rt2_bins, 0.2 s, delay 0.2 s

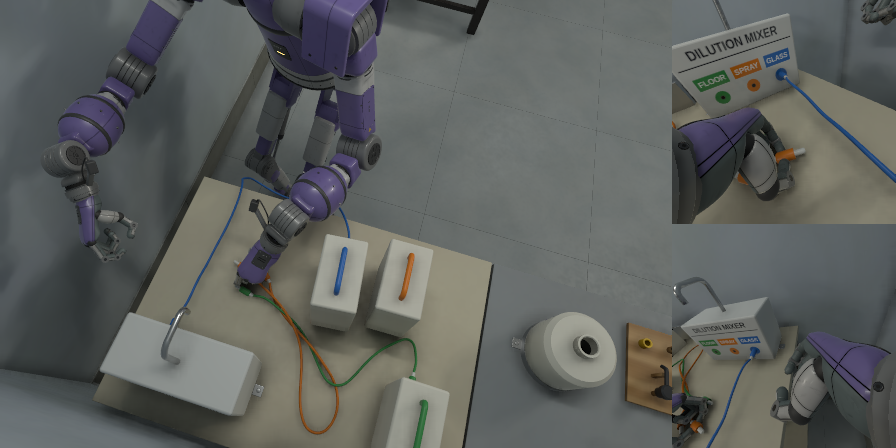R 625 -18 902, -21 69 -70, 98 17 -13, 12, tips 18 28 106, 18 66 107, 7 43 74, -10 40 66. L 513 195 781, 3 -33 -94, -99 -10 0, 2, tips 18 -34 106, 18 -58 107, 6 -44 68, -10 -40 61. Base. Camera 718 518 1840, -38 -17 -91, -51 86 5

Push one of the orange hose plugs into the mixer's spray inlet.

0 128 128 128 128 128 128 222 128 128 128 128 128 128 128 128 128 128 128 128 128 129 137 113 126 131 255 128 128 128 128 128 127 128 128 127 128 128 127 128 128 128
